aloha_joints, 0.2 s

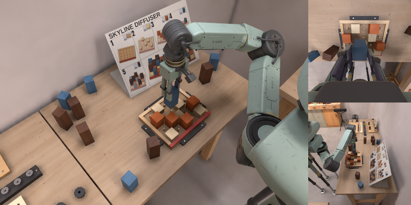R joints 54 109 -57 117 -56 108 -110, 566 64 1055, -1 1 -100, 8 -100 -1, 39. Torso joints 618. Base. Camera 169 457 1749, 46 -36 -81, -62 -79 0
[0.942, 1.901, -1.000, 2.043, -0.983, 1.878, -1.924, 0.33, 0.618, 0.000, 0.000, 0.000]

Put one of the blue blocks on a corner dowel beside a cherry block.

[1.043, 1.905, -1.049, 1.999, -1.026, 1.867, -2.089, 0.25, 0.619, 0.000, 0.000, 0.000]
